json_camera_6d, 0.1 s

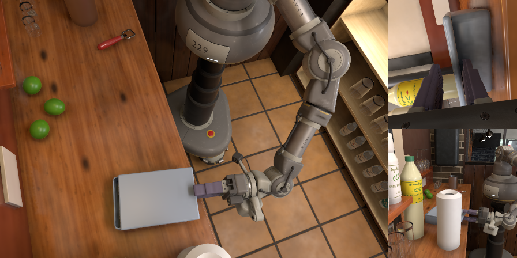R 10 166 777, -99 9 -15, -10 39 92, 30. Camera 834, 12 -39 -91
{"arm": {"position": [0.010, 0.166, 0.777], "rotation": [-0.140, -0.917, 0.373, -0.099, 0.388, 0.916], "gripper": 0.030}}

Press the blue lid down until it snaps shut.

{"arm": {"position": [0.024, 0.162, 0.773], "rotation": [-0.141, -0.917, 0.374, -0.099, 0.389, 0.916], "gripper": 0.030}}
